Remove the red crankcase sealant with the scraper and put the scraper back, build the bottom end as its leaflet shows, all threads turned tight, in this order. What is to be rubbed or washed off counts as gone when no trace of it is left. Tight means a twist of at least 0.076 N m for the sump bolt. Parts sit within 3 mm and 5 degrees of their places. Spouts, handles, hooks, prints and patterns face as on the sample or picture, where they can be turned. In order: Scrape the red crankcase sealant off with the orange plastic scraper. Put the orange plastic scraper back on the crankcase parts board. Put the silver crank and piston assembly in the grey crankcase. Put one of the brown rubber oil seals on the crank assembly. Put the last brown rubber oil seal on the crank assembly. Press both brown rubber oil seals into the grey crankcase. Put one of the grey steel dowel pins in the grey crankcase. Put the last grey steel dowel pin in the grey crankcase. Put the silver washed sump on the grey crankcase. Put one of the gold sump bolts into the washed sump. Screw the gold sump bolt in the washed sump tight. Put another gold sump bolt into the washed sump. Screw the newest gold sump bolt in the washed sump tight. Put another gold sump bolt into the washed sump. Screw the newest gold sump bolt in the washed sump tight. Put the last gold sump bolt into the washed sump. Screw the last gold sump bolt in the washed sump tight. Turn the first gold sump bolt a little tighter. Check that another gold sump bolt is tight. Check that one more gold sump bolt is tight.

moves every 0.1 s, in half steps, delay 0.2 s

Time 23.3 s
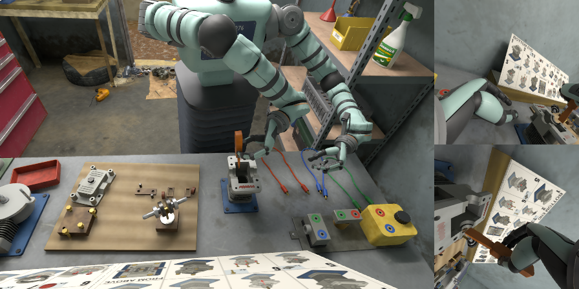C547 R518617349406533488512498401015t506526603i519552605m504555605e497558386 L577632359404526490489500599006t513474604i513448605m505463562e619622460

R479496456
R488496480
hold
hold
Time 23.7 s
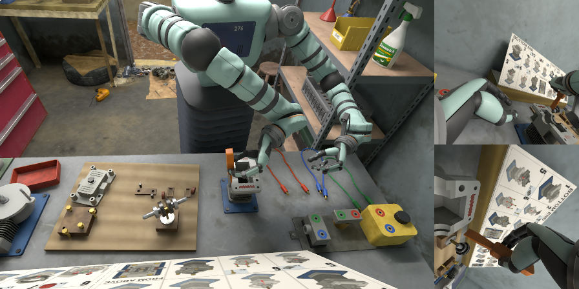C547 R514617340406533488512498401015t506526603i519552605m504555605e491562381 L577632359404526490489500599006t513474604i513448605m505463562e619622460

hold
R497500501494502490500
R497504501489504478500
R494508503487504470500
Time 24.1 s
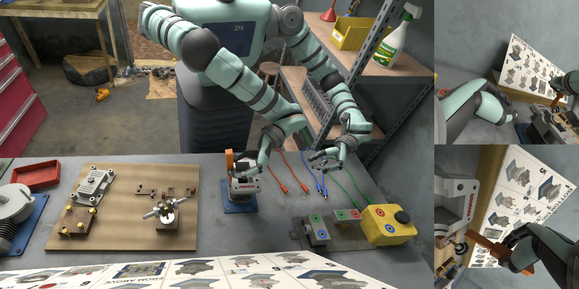C547 R514618340408537488511495401015t506526603i519552605m504555605e491561381 L577632359404526490489500599006t513474604i513448605m505463562e619622460

R491512504487504470500
R487512502493504480500
R488512500498502492500
R499508502
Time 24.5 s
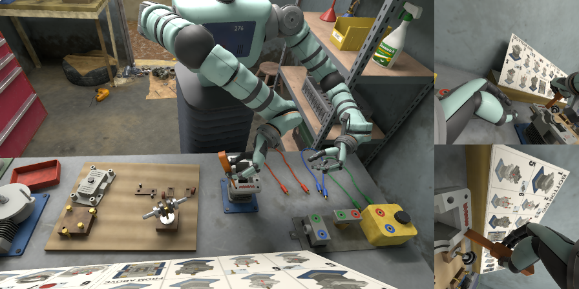C547 R513621340415552487507486401015t505526603i519552605m504555606e487559379 L577632359404526490489500599006t513474604i513448605m505463562e619622460

R513506505
R524506506
R528506507
R531508506
